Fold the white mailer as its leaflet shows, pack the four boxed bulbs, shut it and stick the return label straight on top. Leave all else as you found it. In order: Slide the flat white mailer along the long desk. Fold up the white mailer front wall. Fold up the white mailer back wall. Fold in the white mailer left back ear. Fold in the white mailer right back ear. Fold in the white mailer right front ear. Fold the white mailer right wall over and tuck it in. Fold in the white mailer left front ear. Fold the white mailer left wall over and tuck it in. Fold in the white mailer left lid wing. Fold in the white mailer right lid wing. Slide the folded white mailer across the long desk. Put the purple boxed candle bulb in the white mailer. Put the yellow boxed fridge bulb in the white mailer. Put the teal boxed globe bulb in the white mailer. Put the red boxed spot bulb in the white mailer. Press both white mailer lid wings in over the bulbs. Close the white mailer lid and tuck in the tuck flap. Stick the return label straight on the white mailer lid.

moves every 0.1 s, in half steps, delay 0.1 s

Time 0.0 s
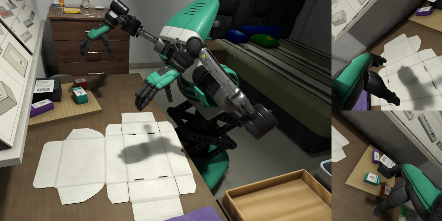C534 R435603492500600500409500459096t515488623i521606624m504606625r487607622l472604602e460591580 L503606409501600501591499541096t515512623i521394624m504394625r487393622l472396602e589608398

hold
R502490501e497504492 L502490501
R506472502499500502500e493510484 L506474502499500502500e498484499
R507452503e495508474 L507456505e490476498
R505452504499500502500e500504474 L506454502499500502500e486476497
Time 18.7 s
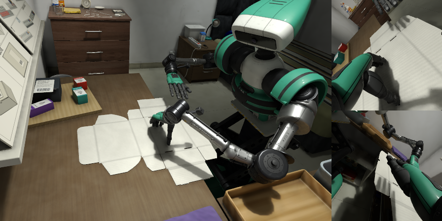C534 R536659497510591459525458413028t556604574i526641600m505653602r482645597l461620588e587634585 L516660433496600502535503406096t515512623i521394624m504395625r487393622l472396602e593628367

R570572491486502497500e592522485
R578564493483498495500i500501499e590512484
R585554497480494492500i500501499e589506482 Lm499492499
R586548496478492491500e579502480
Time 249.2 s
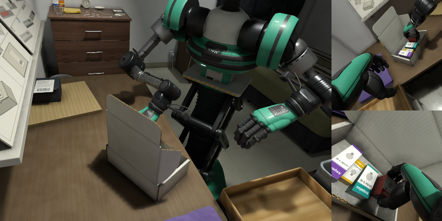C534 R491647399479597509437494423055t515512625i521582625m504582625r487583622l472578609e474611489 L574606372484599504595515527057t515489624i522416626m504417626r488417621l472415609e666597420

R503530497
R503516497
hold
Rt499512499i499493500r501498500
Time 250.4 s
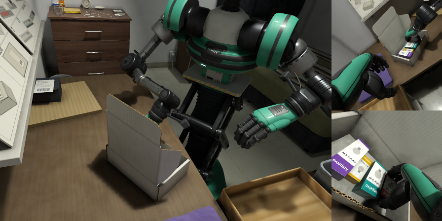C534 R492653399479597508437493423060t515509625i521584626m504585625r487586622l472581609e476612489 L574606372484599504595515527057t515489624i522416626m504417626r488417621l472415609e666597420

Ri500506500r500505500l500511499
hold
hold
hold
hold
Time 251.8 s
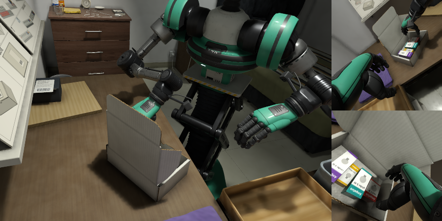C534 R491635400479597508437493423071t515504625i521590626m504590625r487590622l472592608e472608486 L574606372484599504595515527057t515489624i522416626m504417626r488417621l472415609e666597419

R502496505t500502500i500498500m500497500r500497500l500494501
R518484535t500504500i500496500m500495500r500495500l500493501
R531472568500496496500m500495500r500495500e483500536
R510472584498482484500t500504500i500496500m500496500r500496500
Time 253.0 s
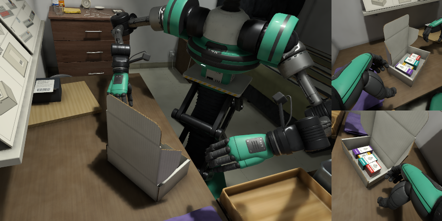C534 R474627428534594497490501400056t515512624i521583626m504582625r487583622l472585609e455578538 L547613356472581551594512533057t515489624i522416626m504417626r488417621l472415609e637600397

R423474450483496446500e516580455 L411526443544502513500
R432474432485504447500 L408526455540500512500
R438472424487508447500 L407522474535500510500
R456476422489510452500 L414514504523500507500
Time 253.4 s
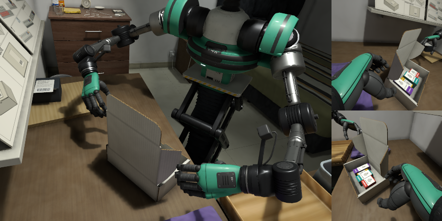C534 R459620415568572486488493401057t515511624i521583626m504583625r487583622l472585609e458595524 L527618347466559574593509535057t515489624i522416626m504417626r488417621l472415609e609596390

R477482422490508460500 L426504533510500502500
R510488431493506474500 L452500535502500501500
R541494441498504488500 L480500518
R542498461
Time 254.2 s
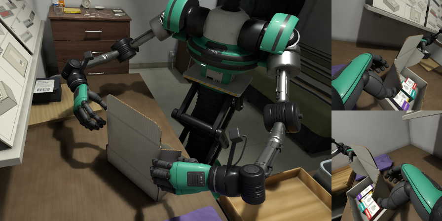C534 R463617397581556480482491402057t515511624i521583626m504583625r487583622l472585609e461601507 L516619353466555576593509535057t515489624i522416626m504417626r488417621l472415609e603598391

hold
R522500489502506501500t500504500i500497500m500497500r500497500l500496500 L487500516501494498500t500496500i499502500m500504500r500503500l500504500
R541498478502512501500t500509500i500491500m500491500r500491500l500491500 L471498534501486496500t500491500i499508500m500509500r500509500l500510500
R549498474503514499500t500512500i500488500m500488500r500488500l500488500 L466498542501484496500t500488500i500511500m500512500r500512500l500513500
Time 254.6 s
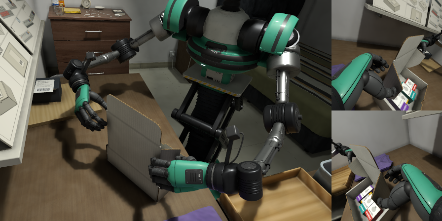C534 R467617394580556477478492403051t515513624i521580626m504580625r487580622l472581609e462602508 L513619356463555575591507540051t515487624i521419626m504421626r488420621l473419609e605601393

R545496475503516499500t500512500i500488500m500488500r500488500l500488500 L467496539501484498500t500488500i500512500m500513500r500512500l500512500
R533498481503516499500t501510500i500502500m500488500r500488500l500488500 L476498527501484498500t501497500i500513500m500513500r500512500l500512500
R520498488503516499500t501505499i500496499m500499499r500495500l500496500e494494515 L485498516503484499500t502495499i500504499m500501499r500504500l500503500
R512498492503516499500t502504499i500495499 L490498509503484497500t502495499
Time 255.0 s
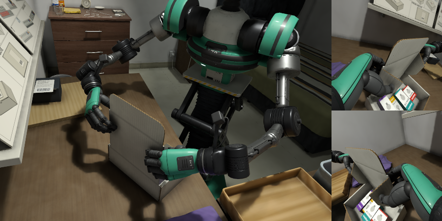C534 R474616390577556470467494406033t513522624i521574626m504567625r487566622l472567609e461602510 L508618362456555570586505550032t513481624i521433626m504435625r488434622l472434609e609606397

R507496492502516501500t502506499i500490499m500500499r500499500l500499500 L491498507501484496500t503486498i500503499m500501499r500501500l500501500
R507498492502516501500r500497500l500497500 L491498505501484498500t502489499i500506499r500505500l500504500
R505498493503516499500t502507499i500496499 L491500505501484498500t502491499i500507499
R505498493503512499500t502509498i500496499m500497500r500497500l500497500 L490498503501488498500t501493499i500507499m500503500r500504500l500504500
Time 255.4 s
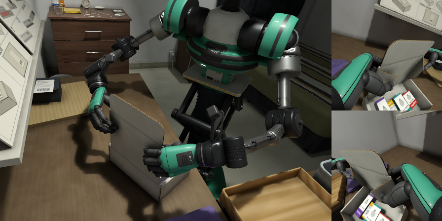C534 R475616388573557462456496410026t514525624i521566625m504567624r487564622l472565609e461601512 L506618363449556565580503560020t514471623i521435625m504436624r488437622l473435609e613608399

R503498493500508500500t502509498 L493498501t501492498i500507498m500503499r500503500l500503500
R499498493t502508498i500496499m500497500 L494498500500498500500t501492498i500507499m500504500r500503500l500503500
R497498492t502508499i500495500r500499500l500499500 L493500497t501491498i500506499m500504500r500503500l500503500
Rt501508498i500494499m500498499r500498500l500499500 L495500496t501492498i500506499m500503500
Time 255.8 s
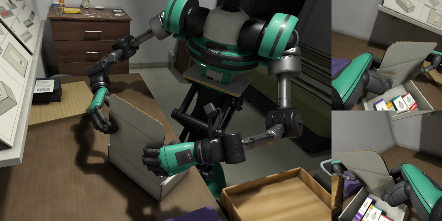C534 R475616386572557459453496412018t514530623i521564625m504564624r487562622l472563609e461601512 L504618362447556564578502563008t515465622i521442624m504441624r488441622l473440609e612608399

R498498495t501509498i500494499m500497500l500498500 L497498497t501490497i500507498m500504499r500503500l500503500
Rt501510497i500492498m500496499r500497500l500498500 L498498499t501490497i499507498m500504499r500503500l500503500
Rt501510498m500497500l500498500 Lt501493499i499505499m500502500
Rt501510497i500492498m500497499r500498500l500498500 L500500500i500506499
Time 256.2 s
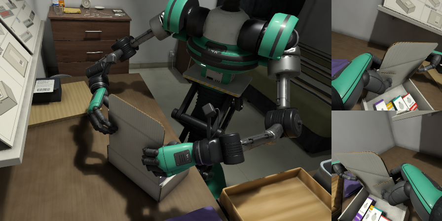C534 R475616386572557459453496412008t515536622i521559624m504560624r487559622l472561609e461601511 L504618362447556564578502563006t514464623i520442624m504443624r488444622l473443609e612608399

Rt501510497i499493498m500497500r500498500l500498500 Lt501493498r500501500
Rt500508498i499493499r500498500l500497500 Lm500503499r500503500l500503500
Rt500506498i500494499r500498500 Lt500496499i500504499
Rt500505499m500499500r500498500l500498500 Lt500498500i499503500m500502500
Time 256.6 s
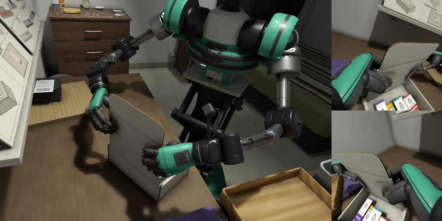C534 R475616386572557459453496412005t515538622i520558624m504557624r487557622l472558609e461601511 L504618362447556564578502563006t515465623i521443625m504444624r488447622l473445609e611608399

Rt500504500i500495499r500497500l500498500 Lt499499500i499501499m500500501
Rt500503500i500496499m500499501l500498500 Lt499499500i500501500
Rr500498500l500498500 L499498502t500499500
Rt499499500i500498500m500500501l500498500
Rt499498500i500499500r500499500 Lt501500500i500500499
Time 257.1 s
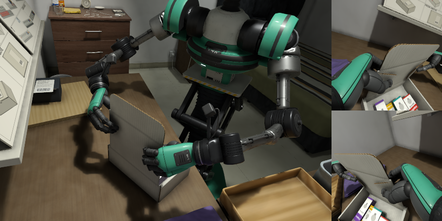C534 R475616386572557459453496412007t514535623i521557625m504557625r487553622l472555609e461601511 L504618362447556564578502563008t514467624i521443625m504444625r488447622l473446609e611608399

Rt499499500 Li500499500m500499500
Rt500502500i500498500m500499500r500498500l500499500 Lt501500500
hold
Rt500502500i500498500
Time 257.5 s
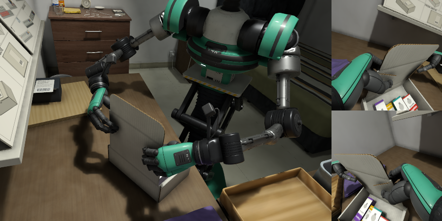C534 R475616386572557459453496412009t514533624i521558626m504556625r487553622l472554609e461601511 L504618362447556564578502563011t514468624i521442625m504443625r488447622l473446609e611608399

Rt501501500 Lt501499500
R502500501i500499500m500501500
R503500503t500501500m500501500r500499500 L502498501t501504500i500495501m500494501r500494501l499494501
R504500506t499500500i500501500r500501500 L503500503t501512500i500485501m500484501r499485501l498481502
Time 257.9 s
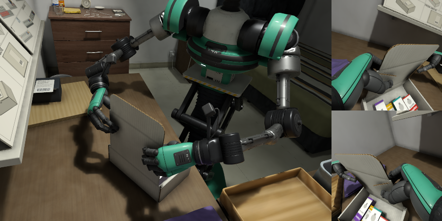C534 R475616386572557459453496412010t514532624i521558626m504557625r487553622l472554609e461601511 L504618362447556564578502563013t514470625i521441625m504442625r488446622l472445609e612608399

R501500507t500499500i500501500m500501500r500502500l500502500 L507500503t501518500i500478500m500477500r500476500l499476501
R499500508t500499500i500502500m500502500r500502500l500503500 L509500499t501516499i500481499m500484499r500476499l501478499
R494500509500498500500t500498500i500502500m500502500r500502500l500504500 L510500497502502501500t501513499m500488499l501486498
R493500508500494500500t500496499i500505499m500506500r500505500l500506500 L510500497500506500500t501508499r500492499l501492499
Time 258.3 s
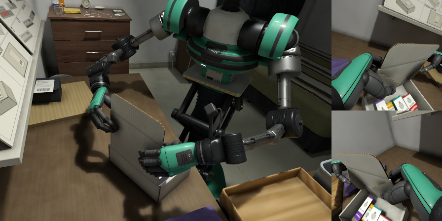C534 R475616388572556459453496412016t514529625i521562627m504559625r487556623l473557609e460601513 L506618362447556564578502562055t515489624i521418625m504420625r487419622l472418610e613608399

R490500509500490500500t500490499i500511498m500512500r500516498l500512500 L511500494499510502500
R489500511497486501500t501484499i499517498m500515500r501520499l500518500 L513500490499514502500
R487502510497484501500t501479498i499520498m500516500r501520499l500522500 L513500490499516502500
R488502513497484501500t502481498i500512500m500513500r500513500l500517500 L513500490499516504500t500498501
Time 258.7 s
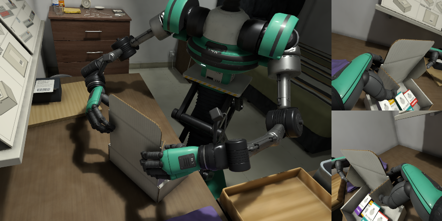C534 R472616391576557467463495407055t515509624i520582624m504577625r488578622l472579610e461601512 L509618360454555569585504553062t516494624i521417625m504417625r487416621l472414610e611606397

R488500513497484501500t500493500i500504501r500508500 L514500491499516504500t500496501
R488500513496484499500t500503501 L514500491499516504500
R487498512496484499500t500507502 L514500491499516502500
R486500514497484501500 L515500489499516502500t499498500
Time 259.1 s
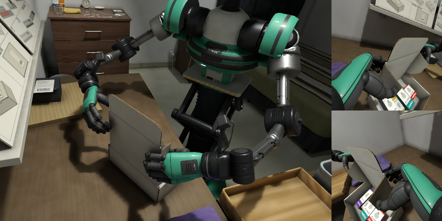C534 R470616394579556475475492404059t515509624i521583625m504583625r488583622l472585609e461602510 L512618358461555574590507542058t516490624i521417625m504417625r487416621l472414610e607604395

R475500520497486501500t500503500 L525500480499512502500
R463500528498490499500 L535500471499508502500
R459500533500494500500 L542500465499506502500
R460500531500496500500 L539498466499506502500
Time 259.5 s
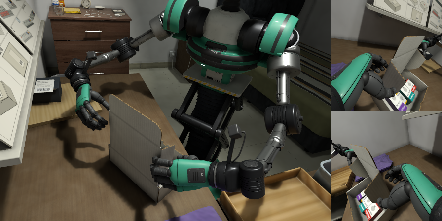C534 R463617399580556479481491402057t515511624i521583625m504583625r488584622l472585609e460601510 L519618353464554576592508537057t515489624i521417625m504417625r487416621l472414610e606599392

R475500520500496500500e493490506 L526498478
R491500507
hold
hold
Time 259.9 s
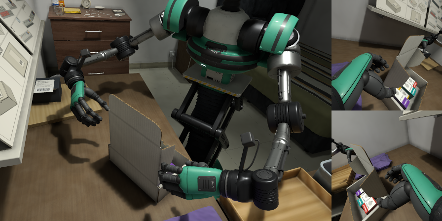C534 R460617402581556481483491402057t515511624i521583625m504583625r488584622l472585609e460600511 L522618350465554577593509536057t515489624i521417625m504417625r487416621l472414610e605597391

R509474514497518518500t500503500i500498500m500498500r500498500l500499500 L529512520476500506500e556530516
R520448530492536536500t500508500i500492500m500492500r500492500l500493500 L556522542454502512500e605554538
R532432539489542543500t500512500i500488500m500488500r500488500l500489500 L569524558447502513500
R537432536490542541500t500507500i500492500m500492500r500492500l500494500 L569524558447502513500
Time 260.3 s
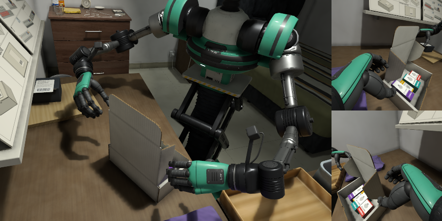C534 R462609406561570463465482408043t515518624i521576626m504576625r488576622l472578610e456591529 L531623356462571560592524531057t515489624i521417625m504417625r487416621l472414610e623606397

R537440526491536538500t500508499i500496499m500499499r500495500l500495500 L558526553451504515500
R538452513496530533500t500498500i500499500m500499500l500500499 L545526548457504515500
R536456501496530533500t500502500i500497500m500497500r500497500l500496500e506518500 L535528548462504515500
R547454480500534539500t501509499i500495500m500497500 L522538565461508521500
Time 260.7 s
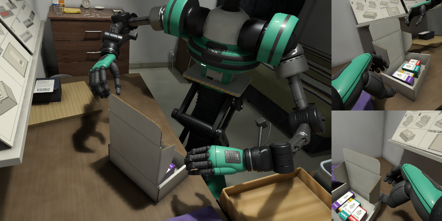C534 R470597409524581447449464422033t515522624i521570625m504571625r488571622l472574609e455580537 L542629368453583531588544515057t515489624i521417625m504417625r487416621l472414610e641612411

R560452457504538545500t502527492i500486496m500493498 L508548583460510529500
R572448438506538550500t500499500i501500500m501500500l500499500 L499552588461512532500
R576452427510536549500t499492502m500500501 L495554582464512531500
R572458421512534546500i500507502e556522290 L493552560474510522500
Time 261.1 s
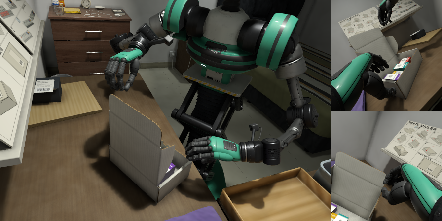C534 R481588398486585449444451433023t516530623i521567625m504569625r488570622l473572609e460600502 L542639384438578514578563494057t515489624i521417625m504417625r487416621l472414610e647620432

R558468420512528539500 L496548537486506514500
R518488428512518524500 L498544516493504506500
R479508440510506508500 L498536506
R470528462507500499500 L497520501
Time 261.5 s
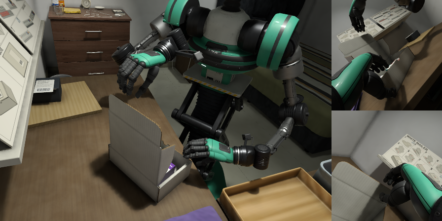C534 R484585381463584461444446437029t515525624i521569625m504569625r488570622l473572609e469598477 L541649389434574511573567487057t515489624i521417625m504417625r487416621l472414610e644623439

R481536484506500496500
R493526495
R501510498
Lm501502500
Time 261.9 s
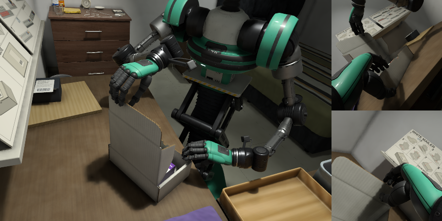C534 R483590380465586462443448436029t515525624i521569625m504569625r488570622l473572609e469599478 L541649389434574511573567487058t515489624i521417625m503416625r487416621l472414610e644623439

hold
Rt500503500i500498500m500497500r500497500l500497500
Rt500505500i500496500m500495500r500495500l500495500 L499502502
Rt500505500i500496500m500495500r500495500l500495500 L501502503m501503501
Rt500504500i500496500m500495500r500495500l500495500
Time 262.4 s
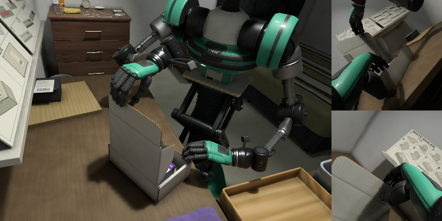C534 R483590380465586462443448436020t515529624i521565625m504564625r488565622l472567609e469599478 L541649389434574511573567488058t515489624i521417625m504415626r487416621l472414610e644623439

Rt500504500i500496500m500495500r500495500l500495500
Rt500504500i500496500m500495500r500494500l500494500 Lm500504500
Rt500504500i500496500m500494500r500494500l500494500
Rt500504500i500495500m500494500r500494500l500494500
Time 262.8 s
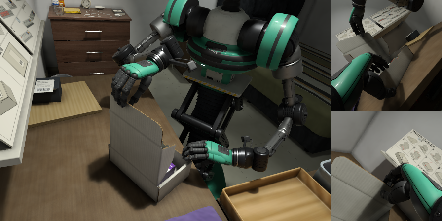C534 R483590380465586462443448436010t515534624i521560625m504558626r488558622l472560609e469599478 L541649389434574511573567488058t515489624i521417625m504416626r487416621l472414610e644623439

Rt500504500i500495500m500494500r500494500l500494500 Lm500504499
Rt500504500i500495500m500494500r500494500l500494500
Rt500505500i500495500r500499499 Lm500505499
Rt499500500i500495500m500499499
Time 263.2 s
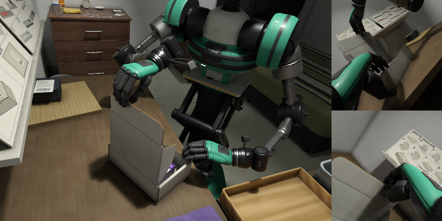C534 R483590380465586462444448436003t515536625i521555625m504553626r487554623l472554610e469599478 L541649389434574511573567488058t515489624i521417625m504416625r487416621l472414610e644623439

Rt500502499i500497500m500498499r500498499l500498500
Rt501510497i500497498m501495498r500498499l500496500 Lm501505499
Rt502519493i500493496m501494497r500498499
Rt502524491i499491496m501493497r501497499l501498499 Lm501506499
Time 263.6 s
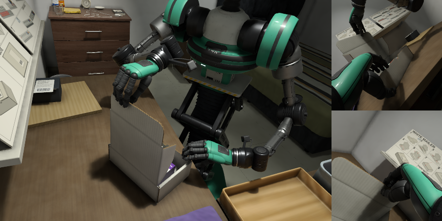C534 R483590380465586462444449435000t515537624i521552624m504552626r487554621l472551610e469599478 L541649389434574511573567488058t515489624i521417625m504416625r487416621l472414610e644623439

Rl501497499
L500504500
Rt502521491m500493496l502496499
L502504501
hold
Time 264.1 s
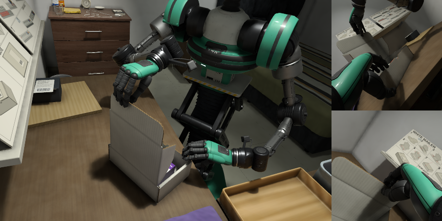C534 R483590380465586463444449435000t515538624i520552625m504552626r488554622l472551610e469599478 L541649389434574511573567488058t515489624i521417625m504416625r487416621l472414610e644623439

hold
Lm500507500
hold
R500500500496500500500
R504504506481502514500
R509508510467502528500 Lm500508499
R514512514459500533500e488516545
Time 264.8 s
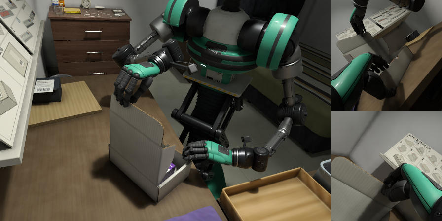C534 R484590381454573450452432444000t515538624i520553625m504552626r488554622l472552610e468601482 L541649389434574511573567487058t515489624i521417625m504416626r487416621l472414610e644623439

R515518517457500537500e491516544
R518524520457500537500e498520538
R521532523458500535500t502521492m500493497l503495498e504522534
R522542526456502534500e510524528
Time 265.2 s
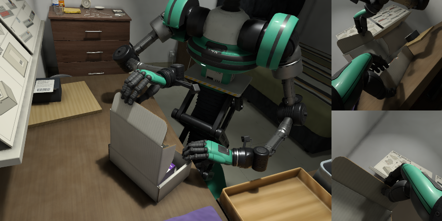C534 R488593386438539432475408469000t515539624i520554625m504553626r488555622l472553611e467604490 L541649389434574511573567487057t515489624i521417625m504416626r487416621l472414610e644623439

R524552527456500534500e516524519
R522562522461500532500e518524509 Lm501508498
R516570515465500527500t502518493i500490496m501491496r500495498l502495498e522522498
R505572504472498521500 Lm501508498
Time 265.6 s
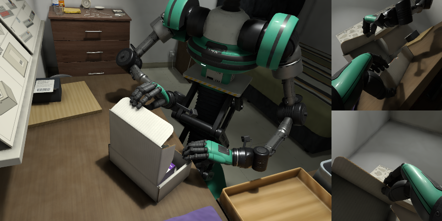C534 R492604390433504426498400496000t515540624i521553625m503553626r488553622l473550609e471609492 L541649389434574511573567487057t515489624i521417625m504417625r487416621l472414610e644623439

R501564498481498516500 Lm501508499
R511524511497498503500
R527486528511498489500t502519492m502491495r500499500l499501500
R534486539512500487500 Lm500508499
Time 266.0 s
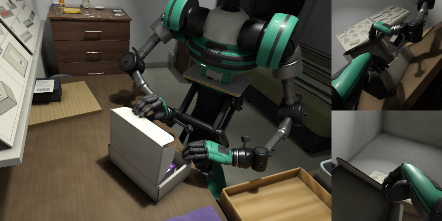C534 R494607393433502425500400498000t515539624i521552625m503552626r487552621l474548608e473611493 L541649389434574511573567487057t515489624i521417625m505417625r487416621l472414610e644623439

R536506540
R533522537
R532530534e512512509
R530536533
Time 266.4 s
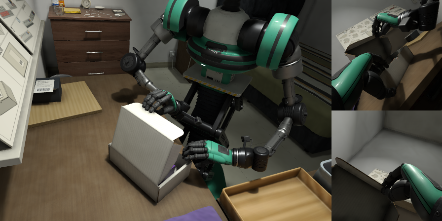C534 R502611402433505426498400496000t516539624i521552625m505552626r487552622l473549608e475614497 L541649389434574511573567487057t515489624i521417625m504417625r487416621l472414610e644623439

R527534530
R517524517
hold
R500504500
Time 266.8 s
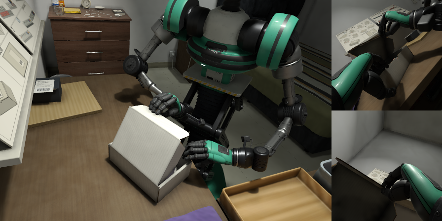C534 R505614406433504426498400496000t516539624i521552625m505552626r487552622l473549608e477616498 L541649389434574511573567487057t515489624i521417625m504417625r487416621l472414610e644623439

hold
Lm500508500
L504502495t500503500i500497500m500505500r500497500l500498500
L526484474500498496500t500508500i500492500m500499500r500492500l500493498
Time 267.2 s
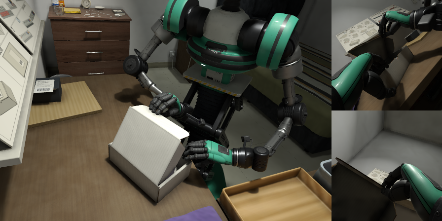C534 R506614406433504426498400496000t516539624i521552625m505552626r487552622l473549608e477616498 L542649389434574511573567487058t515490624i521417625m504417626r487416621l472413610e644623439

L542462448498498488500t500514500i500486500m499491500r500487500l500490497
L524446430495496474500t500517500i500484500m500480501r500484500l500487495
L491444419491492462500t501516498i500488499m500479500r500485500l499488494
R499504497 L474444414489490457500m500486499
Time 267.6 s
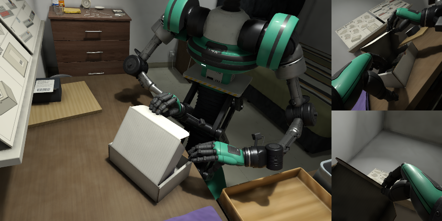C534 R506614406433504426498400496000t516539624i521552625m505552626r487552622l473549608e477616498 L545638372451587505586549488096t515510624i521398625m504398626r487396622l472400604e648616425

L469444416487488456500t500504499i500496499m500493499
L459450425487488452500
R500504500 L447456438487488445500
R506512507 L433466458486488443500
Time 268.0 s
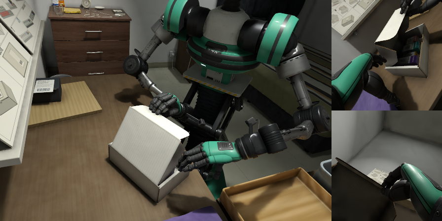C534 R506615406433504426498400496000t516539624i521552625m505552626r487552622l473549608e477616498 L537629357487599494599513493096t515513623i521395624m504394625r487394622l472399604e636606402

R514520514 L421478481486488443500
R517526517e516514515 L415486498484488442500
R517526517e522518522 L411490507484488442500
R515526517e520516519 L403494515486490445500
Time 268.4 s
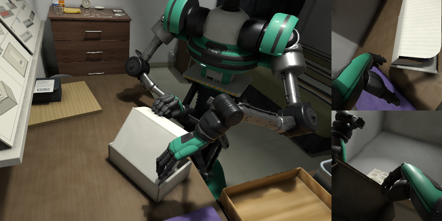C534 R509619410433504426498400496000t516539624i521552625m505553626r487552622l473549608e480618501 L521626356530594485595470502096t515512623i521395624m504394625r487394622l472399604e608596390

R513526516 L399500526488492450500
R507518509 L400506544491494464500
L408514558494498483500
L416518565
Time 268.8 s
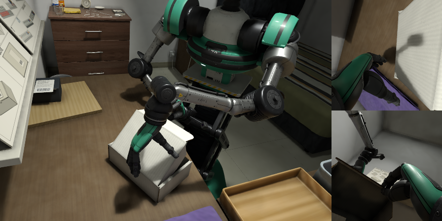C534 R511622411433504426498400496000t516539624i521552625m505553626r487552622l473549608e482620503 L504627363551584482586450508096t515512623i521395624m504394625r487394622l472399604e578587394

L425520565498502499500
R501502498 L451512541
hold
hold
